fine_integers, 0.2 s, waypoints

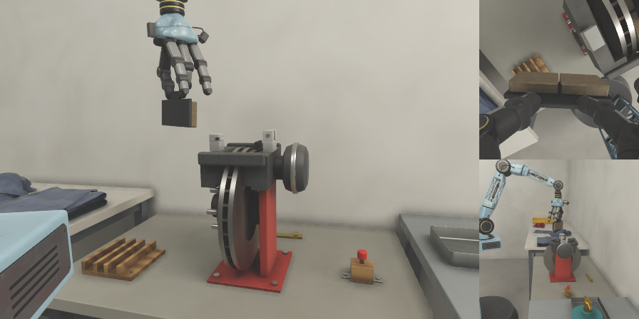R 645 -209 470, 0 0 -100, -85 -53 -1, 43, tips 0 -34 175, 30 98 175, 0 32 178, -30 96 176. Base. Camera -198 -277 414, 98 -10 -15, -11 -99 -2
64508,-20941,47016,-27444,15181,-20,4299,0,-3429,17532,3034,9812,17533,0,3200,17765,-3034,9584,17568,0,0,0

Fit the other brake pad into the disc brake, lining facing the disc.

62894,-29116,50571,-22344,22179,-9,2827,0,-574,16503,3034,9775,17551,0,-1152,15820,-3034,9546,17585,-1,0,0
